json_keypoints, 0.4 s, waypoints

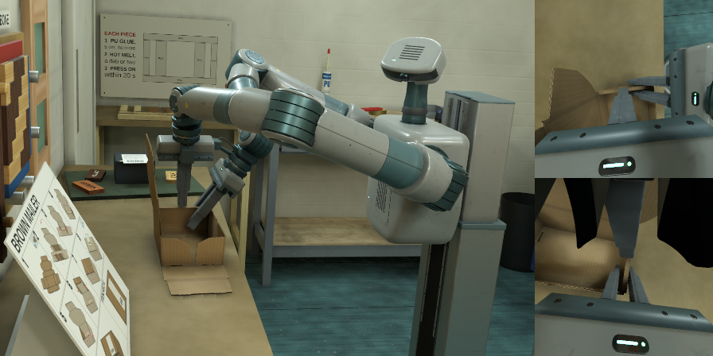R 615 36 34, 59 -1 -81, 11 -99 9, 19. L 640 46 92, 2 -23 -97, -99 -12 0, 0. Base. Camera 674 1583 551, -15 -96 -25, -99 14 6
{"right": {"points": [545.0, 36.8, 131.7, 613.0, 55.0, 32.6, 617.5, 16.3, 36.3]}, "left": {"points": [637.3, 73.5, 208.8, 630.3, 45.2, 91.9, 650.2, 47.6, 91.9]}, "base": [0.0, 0.0, 0.000]}

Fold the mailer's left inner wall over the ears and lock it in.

{"right": {"points": [546.2, 36.4, 133.3, 613.5, 55.3, 33.8, 618.0, 16.6, 37.2]}, "left": {"points": [630.8, 114.2, 225.3, 626.2, 87.0, 108.1, 645.3, 92.7, 107.7]}, "base": [-0.1, 0.0, 0.000]}
